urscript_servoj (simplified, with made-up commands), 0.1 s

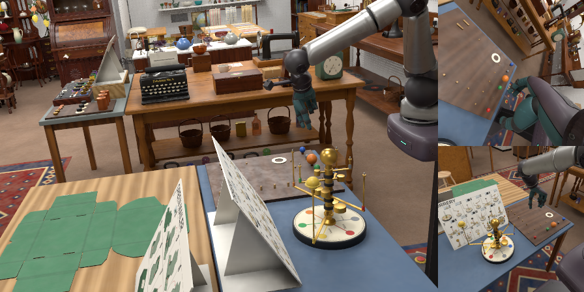R joints -46 30 -45 96 -4 77 90, 457 28 235, -23 22 -95, -5 -98 -21, 57, tips 15 11 124, 24 83 126, 6 82 125, -10 40 66, -21 39 60. Torso joints 668. Base. Camera 773 1422 736, -1 -93 -36, -99 5 -9
servoj([-0.7949, 0.5153, -0.7812, 1.6674, -0.0654, 1.3451, 1.5762])
rq_move(104)
set_thumb([0.015, 0.011, 0.124])
set_index([0.024, 0.083, 0.126])
set_middle([0.006, 0.082, 0.125])
set_ring([-0.010, 0.040, 0.066])
set_little([-0.021, 0.039, 0.060])
set_torso([0.668])
set_base([0.000, 0.000, 0.0000])

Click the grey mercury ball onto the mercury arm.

servoj([-0.7029, 0.5916, -0.8048, 1.7528, -0.0856, 1.2267, 1.5506])
rq_move(103)
set_thumb([0.015, 0.010, 0.124])
set_middle([0.006, 0.083, 0.125])
set_ring([-0.010, 0.041, 0.066])
set_little([-0.021, 0.039, 0.059])
set_base([0.000, 0.000, -0.0005])
